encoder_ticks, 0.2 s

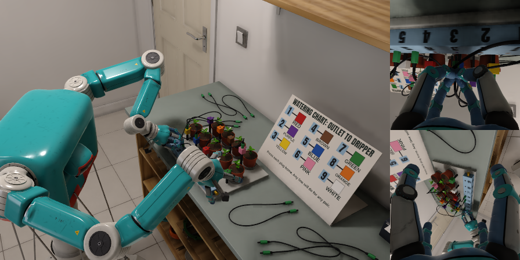R joints 76 39 -25 74 85 -90 -125, 604 -139 248, 25 60 -76, -96 24 -12, 126, tips 0 -73 123, 72 0 123, 0 72 123, -72 0 123. L joints 95 54 -101 138 37 -101 91, 452 232 84, 76 30 -58, -65 44 -62, 1, tips 0 6 119, 5 0 118, 0 -8 121, -10 0 121. Torso joints 365. Base. Camera 604 -938 1003, -6 81 -59, 100 8 0
2918,2488,1764,2885,3011,1019,628,126,0,-73,123,72,0,123,0,72,123,-72,0,123,3134,2659,896,3618,2474,898,3078,1,0,6,119,5,0,118,0,-8,121,-10,0,121,365,0,0,2048

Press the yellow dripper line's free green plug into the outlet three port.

2918,2488,1764,2886,3011,1019,628,126,0,-73,123,72,0,123,0,72,123,-72,0,123,3130,2646,876,3615,2453,892,3096,0,0,-6,110,-14,0,104,0,16,102,15,0,102,366,0,0,2048
